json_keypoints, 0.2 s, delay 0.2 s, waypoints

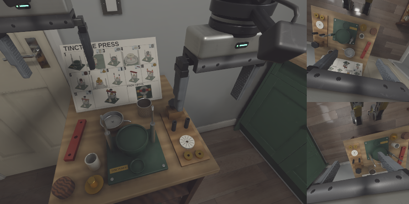R 293 -175 1137, 0 0 -100, 0 100 0, 110. L 424 90 1168, 0 0 -100, 0 100 0, 110. Base. Camera 120 -22 1317, 71 -19 -68, -26 -97 0
{"right": {"points": [293.2, -175.0, 1256.5, 293.1, -239.9, 1136.5, 293.2, -109.9, 1136.6]}, "left": {"points": [423.7, 90.2, 1288.2, 423.6, 155.2, 1168.1, 423.7, 25.2, 1168.2]}, "base": [0.0, 0.0, 0.000]}

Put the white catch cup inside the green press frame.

{"right": {"points": [313.0, -193.7, 1234.6, 312.9, -258.5, 1114.6, 313.0, -128.5, 1114.7]}, "left": {"points": [419.3, 94.1, 1250.9, 425.1, 153.8, 1130.9, 413.6, 34.3, 1131.0]}, "base": [-0.1, 0.0, 0.000]}
